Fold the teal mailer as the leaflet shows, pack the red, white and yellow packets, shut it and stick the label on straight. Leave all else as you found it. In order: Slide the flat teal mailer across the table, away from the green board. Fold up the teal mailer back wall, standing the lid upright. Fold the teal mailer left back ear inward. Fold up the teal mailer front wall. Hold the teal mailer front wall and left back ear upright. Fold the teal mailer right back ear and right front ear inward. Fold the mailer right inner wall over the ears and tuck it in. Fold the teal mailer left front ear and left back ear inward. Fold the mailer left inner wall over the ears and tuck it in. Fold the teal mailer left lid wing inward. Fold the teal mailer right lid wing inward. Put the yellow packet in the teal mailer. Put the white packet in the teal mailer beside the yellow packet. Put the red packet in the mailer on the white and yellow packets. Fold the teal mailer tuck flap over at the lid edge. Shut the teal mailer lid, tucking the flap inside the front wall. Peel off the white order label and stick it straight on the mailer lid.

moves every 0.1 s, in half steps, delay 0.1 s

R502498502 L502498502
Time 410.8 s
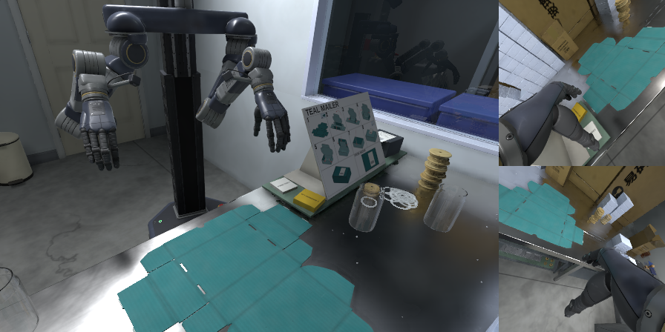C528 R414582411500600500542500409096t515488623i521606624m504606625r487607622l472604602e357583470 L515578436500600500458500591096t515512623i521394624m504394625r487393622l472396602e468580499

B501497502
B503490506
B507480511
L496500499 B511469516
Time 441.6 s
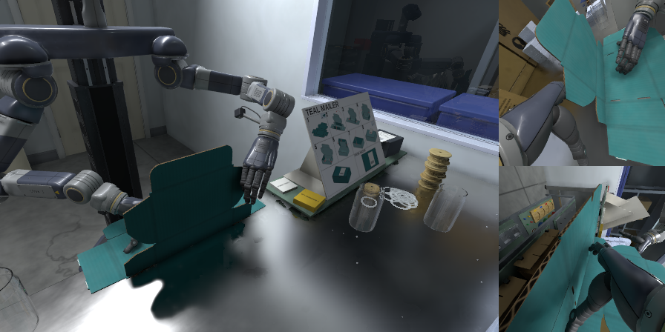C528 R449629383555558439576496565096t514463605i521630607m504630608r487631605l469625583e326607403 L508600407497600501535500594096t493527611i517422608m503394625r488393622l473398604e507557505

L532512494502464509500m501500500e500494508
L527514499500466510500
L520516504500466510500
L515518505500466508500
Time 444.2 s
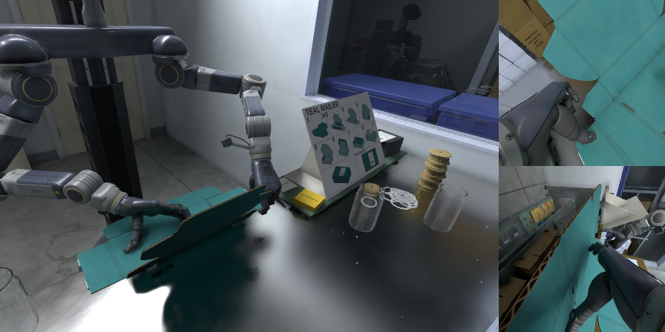C528 R449629383555558440576495565096t513463605i521630607m504630608r487631605l469625583e326606403 L510621410488599495462500592043t515497624i516422607m506456574r490460566l478461560e506559514

Ri516493504 L471528510500482500500t501489491i500502500
L466516516499478504500t500491502i501508498m500500498r500499498l500500498e496516511
L459502520496472507500t500486503i502514496m500500497r500500497l500500497e494518519
L452488523491472513500t500487499m500500497r500500497l501500497
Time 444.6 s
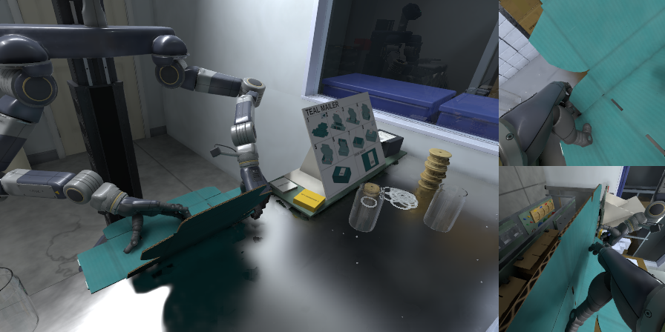C528 R449629383555558440576495565096t513463605i521630607m504630608r487631605l469625583e326606403 L504627412489599493448500586028t516484614i516425607m506456574r490460565l479461559e505563516

L447480520491480513500t500506490i499491502m500500502r500500502l500500502
L442476515494490511500t500511492i498486503m500500502r500500502l500500502
L437478499497496505500i498486503m500500503
L436484483500496502500t500503498i499492501r500500501l500500501e503510466
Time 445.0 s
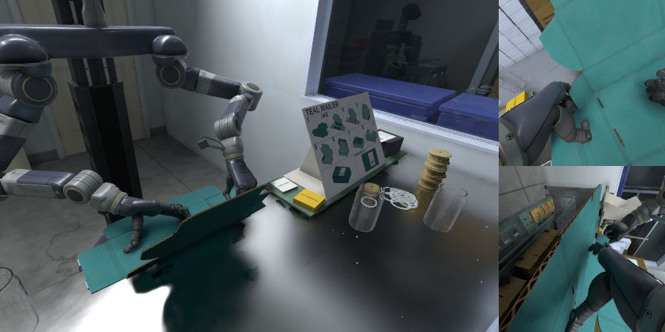C528 R449629383555558439576495565096t513463605i521630607m504630608r487631605l469625583e326606403 L492623416482597485436500577026t516481609i516424607m506456573r491460565l479461559e503568521

L440494465500490500500e502516439
L448502455500482500500e497524424
L463506460500482500500i500501500
L480506469500488500500i500502500
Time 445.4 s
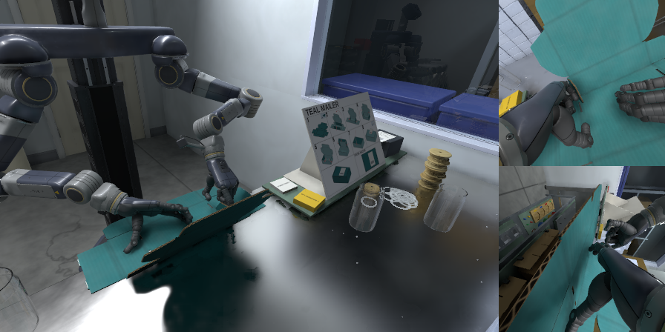C528 R449629383555558440576495565096t513463605i521630607m504630608r487631605l469625583e326606403 L479621409483597483429500571033t516484607i515416608m506456575r491460566l479461560e502572509

Rt509501500 L491504484500494500500i501503500
L500502500500500500500i501504500
L518496524500512500500
L533492548500520500500i500503499
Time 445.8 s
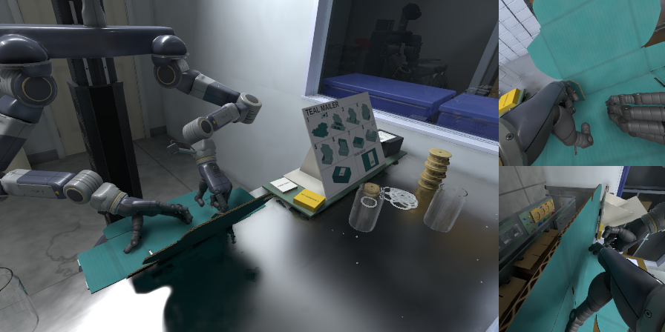C528 R449629383555558440576495565096t513463605i521630607m504630608r487631605l469625583e326606403 L477622405484597482425500567032t516484607i516419608m506456575r491460566l479461560e501575503

L540490555500520498500e508468581
Ri516493504 L540486553499520494500e505462577
Ri516493504 L523474558498520487500e498462577
Ri516493505 L506464560495518483500e493464576
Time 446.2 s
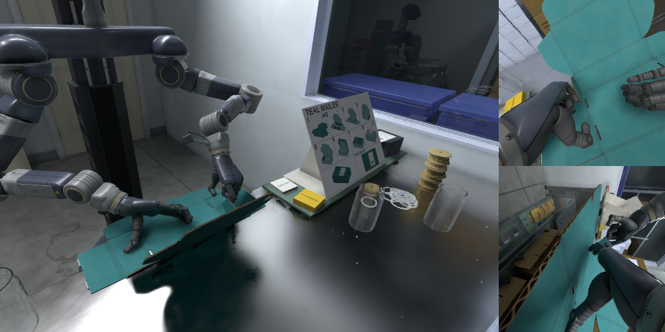C528 R449629383555558439576496565096t513463605i521630607m504630608r487631605l469625583e326607403 L485620416484597484436502577030t516484607i516422607m506456575r491460566l479461560e503568520

L498474538497512487500e493480545
L500492512e497494514
Rt509500500i515493504 L500500500
hold
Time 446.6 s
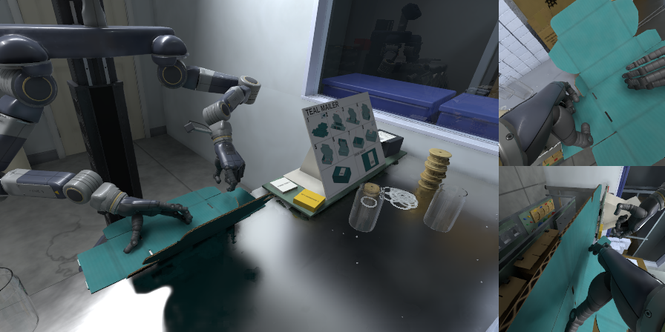C528 R449629383555558440576495565096t514463605i521630608m504630608r487631605l469625583e326606403 L486614425491598483444509582030t516484607i516422607m506456575r491460566l479461560e501564530

R498524502 L498500502500502500500
R498504500498498512500 L486498509497514495500
R496486499503498515500i515493503 L472494519494528491500
R496486497512500521500 L465492523492534488500
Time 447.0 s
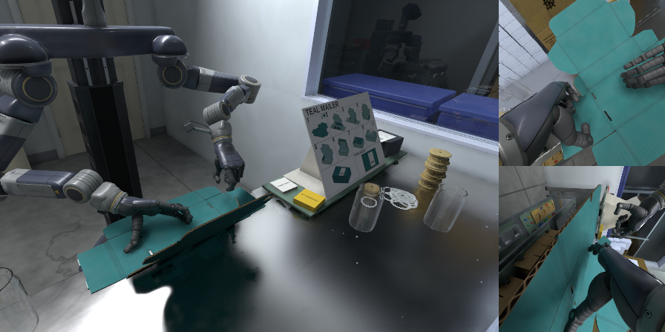C528 R449628383554559440576496565096t517463605i523629608m504630608r487631605l469625583e327606402 L484614426492598483448510585030t516484607i516422607m506456575r491460566l479461560e501563532

R499492496519500526500t498500500 L462492525492536488500
R501496494525500528500t494500501i504497501 L463492523492536490500
R501496494527500526500i501499500 L465492521492536490500e494456527
R501494494527500526500t496500500i499500500 L465494523492534488500e496450520
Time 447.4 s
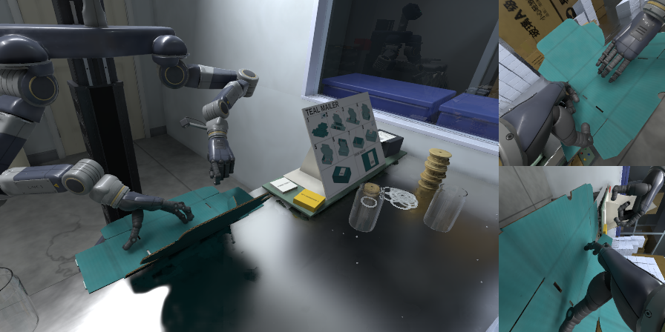C528 R449626382544575450576499565096t519463606i533625610m504630608r487631605l469625583e334603393 L477613431495598479474519595030t516484607i516422607m506456575r491460566l479461560e498558540

R503492495525500526500i494503499 L465494523492534488500
R503498495526500524500i490504498 L465496523490534490500
R504508493528500522500i492504498 L463502521487534493500
R505514495523500519500i494502498 L458514516484532499500
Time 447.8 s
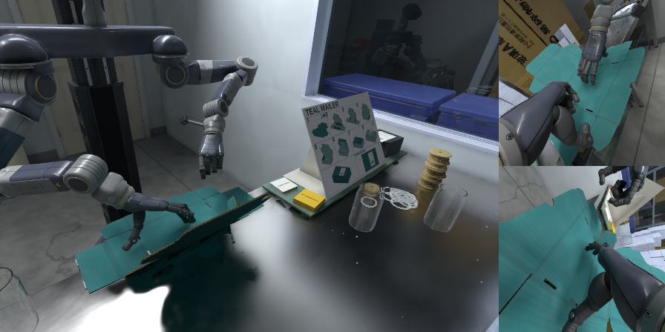C528 R449626382527591468576500565096t515464606i527627609m504630608r487631605l469625583e343595382 L469611435498596473502527596030t516484607i516422607m506456575r491460566l479461560e497547545

R505518495518500514500 L457524512481530504500
R500524498511500508500 L457530512478530506500
R498526500 L455532509478530508500
R498520502 L457542501478528508500
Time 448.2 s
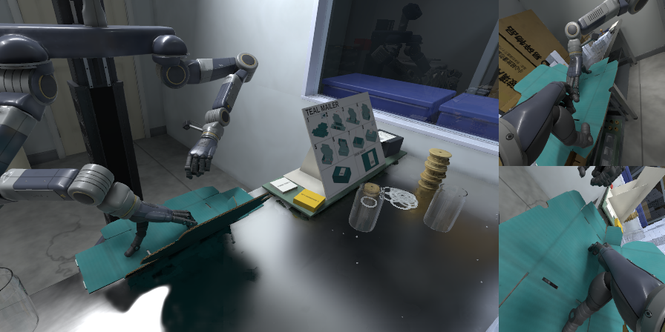C528 R450630381517597481576500565096t515463606i521630606m504630608r487631605l469625583e348593379 L460616437489591461524540588030t516484607i516422607m506456575r491460566l479461560e497545545

Ri501499502 L463554492476524509500
Rt502501501i501498502m501500501 L473564482477520512500
L483562474480514510500
Rt503501502i502497503 L503536468486506507500
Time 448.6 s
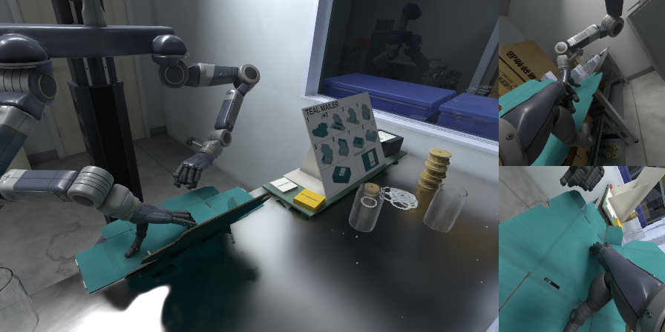C528 R450630381518597481576499564096t513463605i520632605m503631607r487631605l469625583e348593379 L451627436475582449536557574030t516484607i516422607m506456575r491460566l479461560e500556538

L519508469491502504500
Ri502497503m501499501 L516496481
Rt503501502i502496503
Rm502498502 Lt499500500
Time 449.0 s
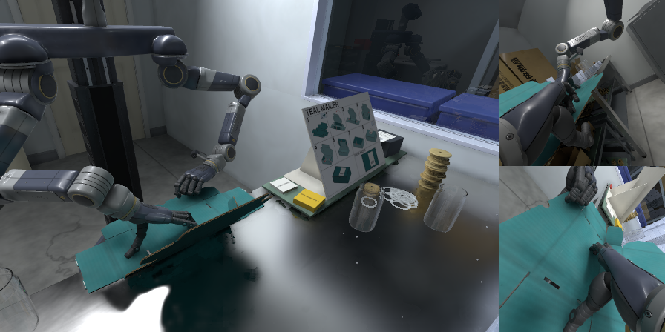C528 R450630381517597481577499564096t514463605i520631606m503631608r487631605l469625583e348593379 L453631430470577443536564568030t517484607i516422607m506456575r491460566l479461560e501563532

Lt498500500
Rt503502502i503495504 L501494496502500500500
L502476490509496498500
Rt503502502i503495504 L504454482514494493500t498500500
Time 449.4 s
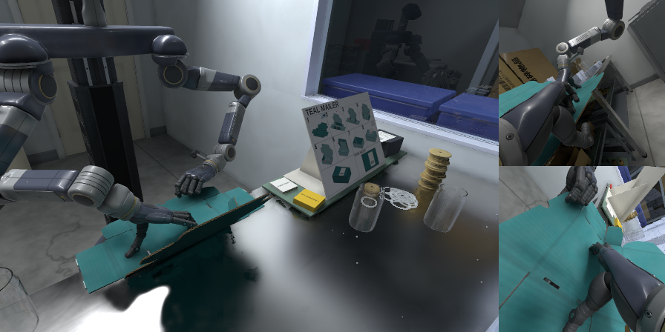C528 R450630381517597481577499564096t514463606i520631606m503631608r487631605l469625583e348593379 L453631430470577443536564568031t517484607i516422607m506456575r491460566l479461560e501563532

Rt503502502m502498501 L508446479514490493500
Ri504495503 L513446478511486494500
Rm503497501 L518450471511484494500t497499500
Rt503502503i505494504 L524456464516484493500
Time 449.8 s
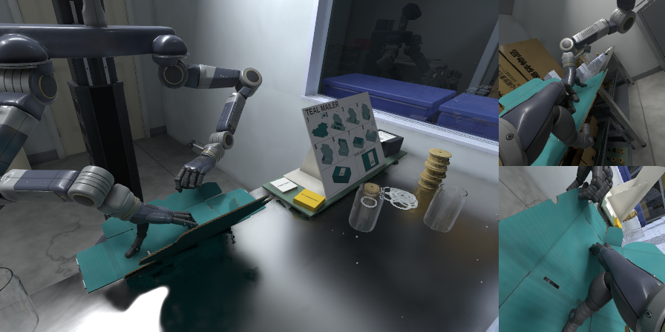C528 R450630381517597481577499564096t515463605i519631606m503631608r487631605l469625583e348593379 L456622426478583448532556576032t517486607i516422607m506456575r491460566l479461560e501557534

L529468457520482492500
Rt503503503 L534480452522482492500t497498499
Ri505494505 L538494453520486494500t497497499
Ri506494505 L536506454515488495500
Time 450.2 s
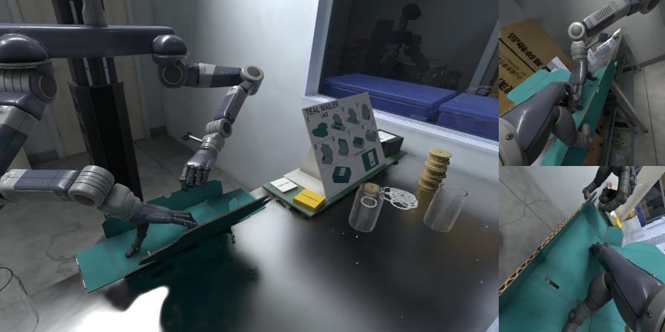C528 R450630381517597481577499564096t515463606i520630606m504631608r487631605l469625583e348593379 L462616418488590458523543587032t517486608i516422607m506456575r491460566l479461560e504553528

L533512460511492496500t496497499
L527512469507498495500
L516508481t496498499
Ri506493504m501497502 L505502497t496499499
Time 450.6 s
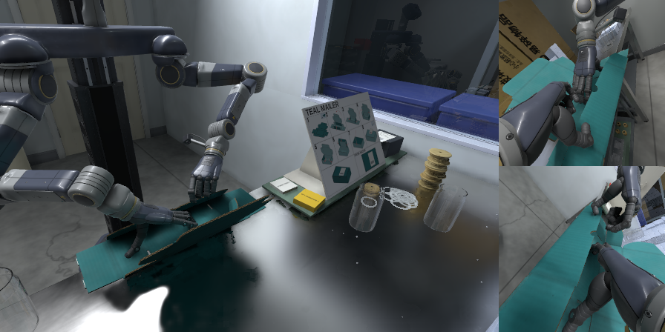C528 R450630381517597481577499564096t515463606i520631607m505631608r487631605l469625583e348593379 L469618410492594466520535592030t516484607i516422607m506456575r491460566l479461560e507548517

L486492520500502500500
Ri507493505 L470484539500504500500
Rt503504503m500498502 L461482549500508500500t499501500
L460482547500510500500t500501500
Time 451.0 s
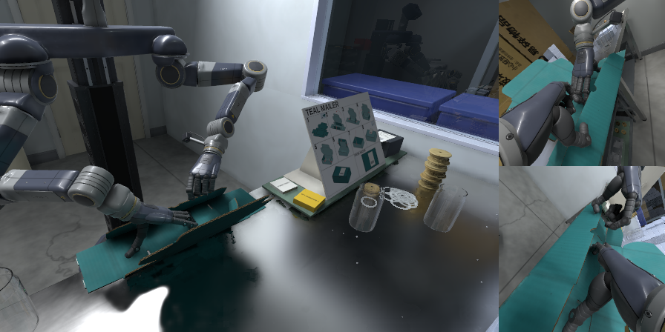C528 R450630381517597481577499564096t515463606i521630606m505630608r487631605l469625583e348593379 L466616414492594466521535591028t513482606i516422607m506456575r491460566l479461560e506548520

Ri507493505 L472472535502506502500t501501500
L485460523501498504500t502501500
L501466515502484511500
Ri506492505 L516480511502474519500t502501500
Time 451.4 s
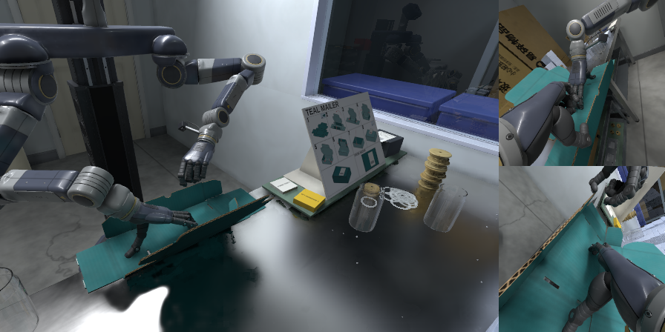C528 R450630381518597481577498564096t515463605i521630607m505630608r487631605l469625583e348594379 L460610421490594467524535591029t514483607i516422607m506456575r491460566l479461560e505542526

Rm499498501 L523488509501470523500
L525490509501470523500t501501500
L523488509500470520500
Rt502504504m499498501 L523488509500470520500
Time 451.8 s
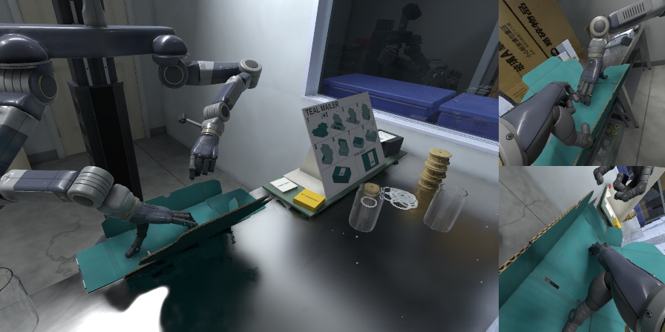C528 R450630381518597481577498564096t515463605i521630607m505630609r487631605l469625583e348594379 L465606424482592465498536593030t516484607i516422607m506456575r491460566l479461560e501549537

L523490509501468523500
Ri507492505 L523490509502468521500
L523488509502470521500
Rm499499500 L523488509500470520500
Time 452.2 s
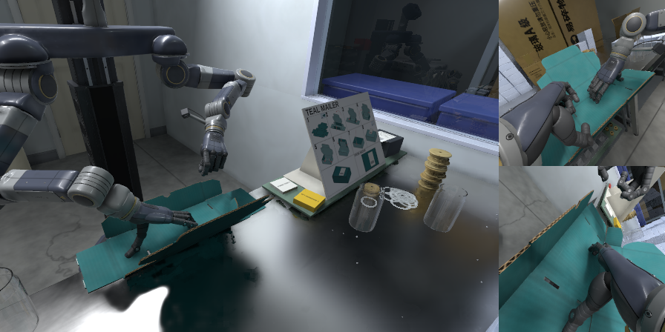C528 R450630381518597481577498564096t515463606i521630607m504630609r487631605l469625583e348594379 L470604426477589460470532590030t516484607i516422607m506456575r491460566l479461560e495561545

L523490509500470520500
Rm500499500 L521490508502472521500
L511494504502482513500
Rm501500500
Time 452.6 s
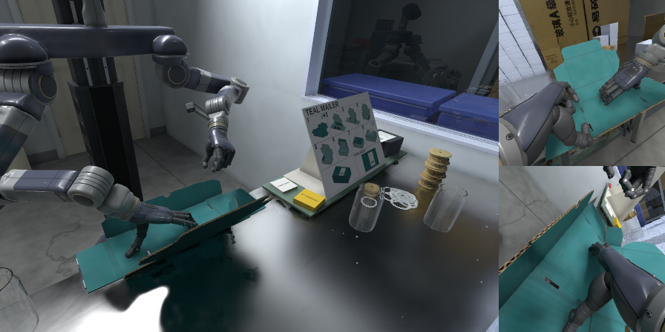C528 R450630381518597481577498564096t515463606i521630607m503629608r487631605l469625583e348594379 L475601428472584454445525580030t516484607i516422607m506456575r491460566l479461560e489570549

hold
Rt503504503m501501500
Li500499501
Lt500504504i500493503m500499504r499500501
Lt501517511i500477506m499490521r499501512l501501504
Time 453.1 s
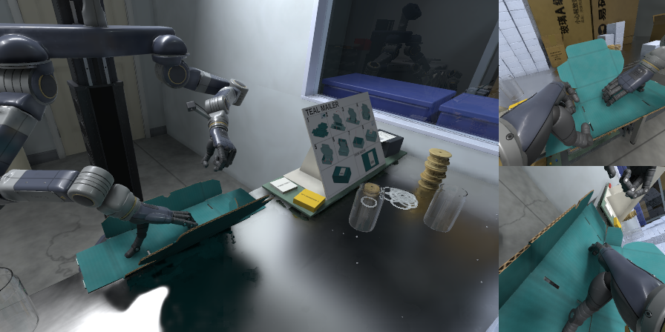C528 R450630381518597481577498564096t515463605i521630606m504630608r487631605l469625583e348594379 L475601428472584454443524578030t516484607i516422607m506456575r491460566l479461560e488572550

Lt501532510i503460502m497456539r497477541l499494529
Ri506491506 Lt499542498i505462497m498424529r494434545l494460545
Lt496535489m499427508r497412521l488423524
Lt498519488i503488495r500435496l492426496
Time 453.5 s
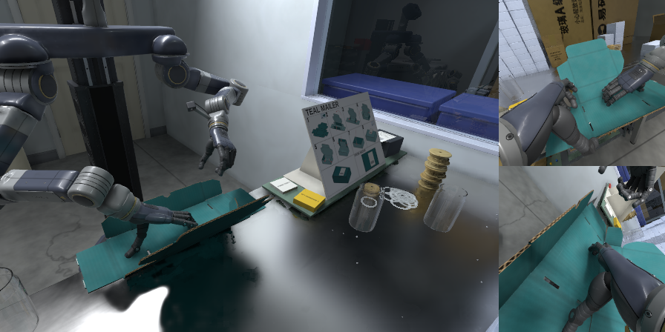C528 R450630381518597481577498564096t515463605i521630607m504630608r487631605l469625583e348594379 L475601428472584454443524578096t517517618i518382612m504414615r487436609l477453593e488572550

Lm500484494l495456479
Lm500496498r502492495l501485486
L498500500498498502500t501497503i500503504m500504504r501503503l504504504
L499508494490492508500t500489509i500512510m500512510r500511509l504511510
